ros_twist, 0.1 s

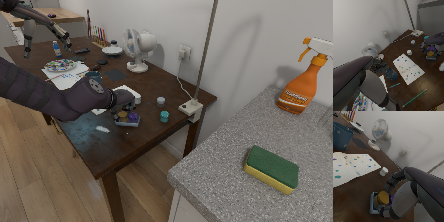R 790 -49 42, 24 10 -96, 91 33 26, 40, tips 16 10 139, 24 66 141, 6 64 140, -10 36 58, -23 35 53. L 654 196 245, 0 0 -100, -100 0 0, 114, tips 15 24 137, 21 -109 141, 4 -109 141, -13 -110 136, -28 -111 118. Camera 512 -528 485, 59 53 -61, 71 -70 7

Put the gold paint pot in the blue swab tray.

right_twist: {linear: {x: -0.015, y: 0.000, z: 0.185}, angular: {x: 0.00, y: 0.00, z: 0.00}}
right_gripper: {position: 0.059}
right_thumb: {thumb_x: 0.000, thumb_y: 0.000, thumb_z: 0.000}
right_index: {index_x: 0.000, index_y: -0.016, index_z: 0.000}
right_middle: {middle_x: 0.000, middle_y: -0.019, middle_z: 0.001}
right_ring: {ring_x: 0.010, ring_y: -0.005, ring_z: 0.005}
right_little: {little_x: 0.000, little_y: 0.000, little_z: 0.000}
left_twist: {linear: {x: 0.000, y: 0.000, z: 0.000}, angular: {x: 0.00, y: 0.00, z: 0.00}}
left_gripper: {position: 0.114}
left_thumb: {thumb_x: 0.000, thumb_y: 0.000, thumb_z: 0.000}
left_index: {index_x: 0.000, index_y: 0.000, index_z: 0.000}
left_middle: {middle_x: 0.000, middle_y: 0.000, middle_z: 0.000}
left_ring: {ring_x: 0.000, ring_y: 0.000, ring_z: 0.000}
left_little: {little_x: 0.000, little_y: 0.000, little_z: 0.000}
